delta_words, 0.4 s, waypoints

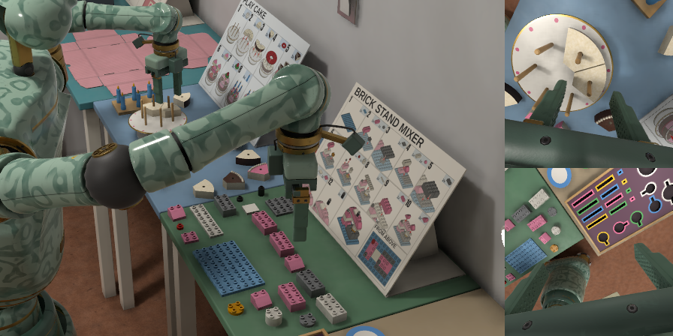R 74 742 1106, 0 100 0, 6 0 -100, 110. L -215 978 2010, 1 100 -1, 66 0 75, 56. Base. Camera 1081, 0 51 86, 100 -1 0

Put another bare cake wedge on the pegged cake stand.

R right 0 L right 3 up 26 away 30 cw 11 B500500500
